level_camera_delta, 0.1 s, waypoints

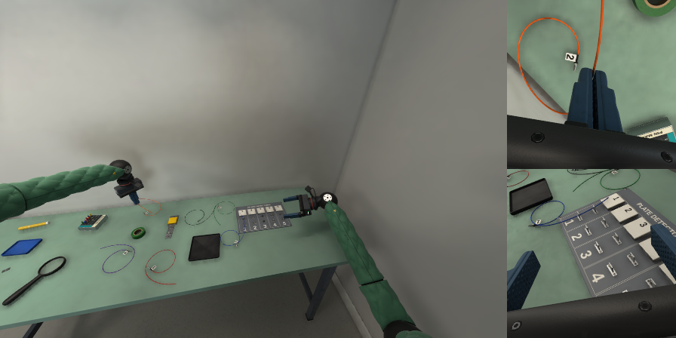R 171 631 653, -93 34 13, 14 0 99, 110. L -633 625 692, 0 100 1, -60 1 -80, 2. Base. Camera 759, 0 52 86, 100 0 0

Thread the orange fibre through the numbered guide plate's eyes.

R500500500500500500500 L536393491500477500502 B500500500
